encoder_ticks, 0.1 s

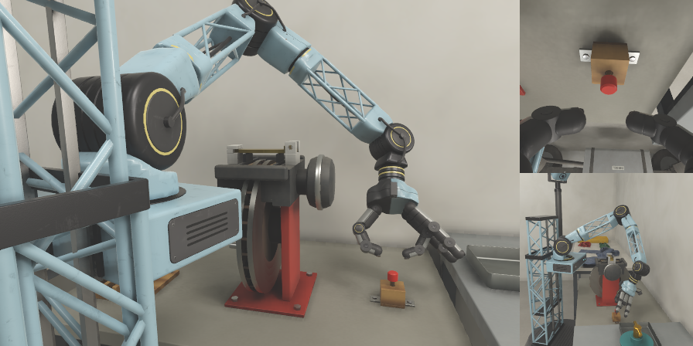R joints -16 59 -49 107 25 56 29, 523 -267 109, -49 -15 -86, 30 -96 0, 41, tips 0 -33 158, 30 125 156, 0 31 160, -30 124 157. Torso joints 474. Base. Camera -250 -440 414, 82 55 -15, 56 -83 -2
1871,2717,1488,3265,2330,2681,2374,41,0,-33,158,30,125,156,0,31,160,-30,124,157,474,0,0,2048

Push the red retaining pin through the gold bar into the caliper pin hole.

1874,2720,1491,3263,2333,2678,2375,40,0,-32,158,30,125,156,0,31,161,-30,124,157,474,0,0,2048
